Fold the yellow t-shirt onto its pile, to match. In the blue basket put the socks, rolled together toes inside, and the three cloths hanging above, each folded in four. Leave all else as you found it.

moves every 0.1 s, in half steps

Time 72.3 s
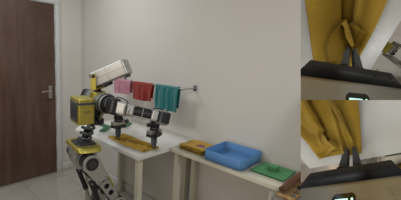C509 R513658708500600500571500570011e524587638 L443656751500600500429500430008e395597805

R489468489 L497468490
R492458493 L504460494
R496470498 L506472496
hold
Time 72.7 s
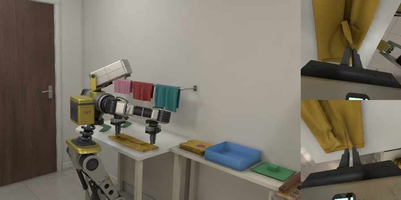C509 R511651706500600500571500570011e524585636 L443649749500600500429500430008e397595805

hold
hold
R500500500 L500500500
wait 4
L500500500500500500495
hold
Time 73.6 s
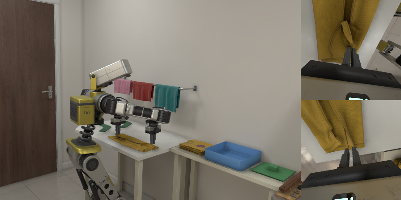C509 R511651706500600500571500570011e524585636 L443649749500600500429500430004e397595805

hold
hold
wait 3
L509492509
L519484519
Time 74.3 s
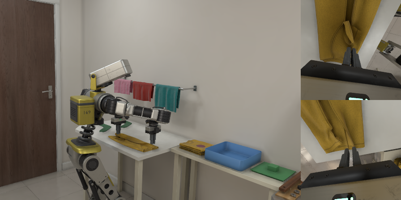C509 R511651706500600500571500570011e524585636 L444648750500600500429500430004e397595805

L528476530
L533470537
L537470539502500500500
L539472541
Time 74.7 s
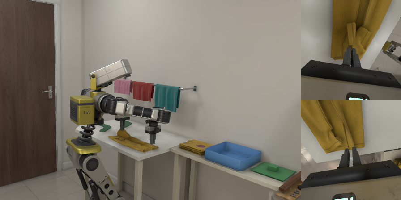C509 R511651706500600500571500570011e524585636 L451642758500600500429500430004e398591806

L539474539
L539476541e508478503
L541478541
L541480541
